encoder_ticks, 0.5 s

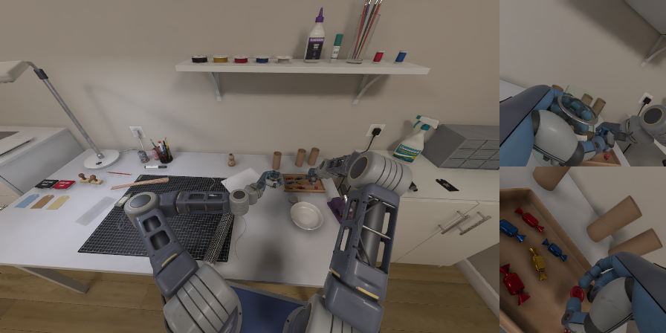R joints 19 56 18 82 -1 10 -24, 861 -175 26, 0 0 -100, 98 21 0, 9, tips 14 23 91, 15 52 92, 5 37 58, -8 35 51. L joints 63 93 85 140 1 -45 -13, 669 -4 196, 35 -92 -16, -94 -34 -6, 19, tips 12 -20 102, 17 -55 103, 4 -48 103, -10 -54 100. Torso joints 438. Camera 145 18 698, 74 16 -65, 21 -98 0
2263,2681,2257,2976,2035,2158,1773,9,14,23,91,15,52,92,5,37,58,-8,35,51,2765,3111,3018,3641,2055,1534,1904,19,12,-20,102,17,-55,103,4,-48,103,-10,-54,100,438

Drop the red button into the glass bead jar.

2330,2569,2374,3056,2016,2240,1697,6,14,25,90,15,49,90,5,37,57,-8,35,50,2765,3110,3018,3641,2056,1534,1904,4,14,-54,89,17,-46,101,4,-30,94,-10,-45,96,438
